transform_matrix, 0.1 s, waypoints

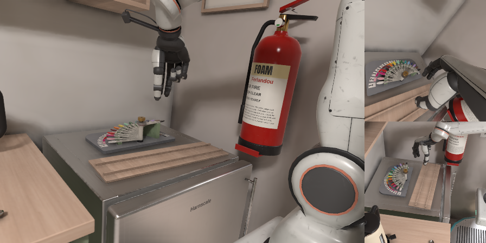R 608 -18 220, 3 0 -100, 70 -71 2, 74, tips 21 19 176, 34 114 178, 9 115 178, -14 57 94, -30 56 84. Base. Camera -49 430 321, 74 -63 -24, -62 -78 11
matrix: 0.710 0.704 0.025 0.608 0.704 -0.710 0.003 -0.018 0.020 0.016 -1.000 0.220; gripper: 0.074; thumb: 0.021 0.019 0.176; index: 0.034 0.114 0.178; middle: 0.009 0.115 0.178; ring: -0.014 0.057 0.094; little: -0.030 0.056 0.084
base: 0.000 0.000 0.000

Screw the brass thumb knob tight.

matrix: 0.708 0.707 0.010 0.585 0.707 -0.708 0.006 -0.020 0.011 0.003 -1.000 0.233; gripper: 0.075; thumb: 0.022 0.018 0.176; index: 0.034 0.115 0.178; little: -0.030 0.056 0.085
base: 0.000 0.000 -0.001
